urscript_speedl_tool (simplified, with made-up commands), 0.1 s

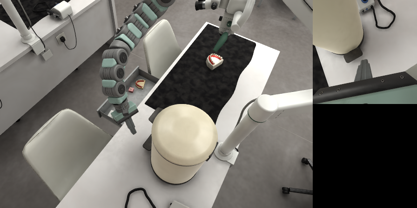R -80 930 423, 29 89 -36, -78 0 -63, 0. Base. Camera 1185, 3 85 53, 100 -3 0

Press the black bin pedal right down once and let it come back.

speedl(in_tool([0.000, 0.000, 0.000, 0.00, 0.00, 0.00]), a=5)
rq_move(253)
set_base([0.020, 0.062, -0.07])
